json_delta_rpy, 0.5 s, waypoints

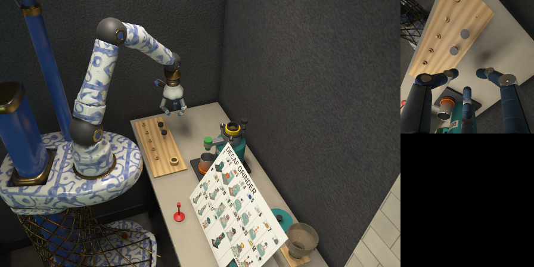R 361 318 960, 1 -1 -100, 92 40 1, 39, tips 0 -27 146, 24 14 146, -24 14 146. Base. Camera 376 -935 1957, 6 74 -67, 100 -6 2

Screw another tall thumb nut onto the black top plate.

{"arm": {"position": {"x": -66.4, "y": 43.2, "z": -75.8}, "rotation": {"roll": -0.1, "pitch": 0.4, "yaw": 29.0}, "thumb": {"thumb_x": 0.0, "thumb_y": 0.7, "thumb_z": -0.2}, "index": {"index_x": -0.7, "index_y": 0.2, "index_z": -0.1}, "middle": {"middle_x": 0.5, "middle_y": -0.7, "middle_z": -0.1}}, "base": {"forward": 0.1, "left": -0.1, "turn_left": 0.0}}
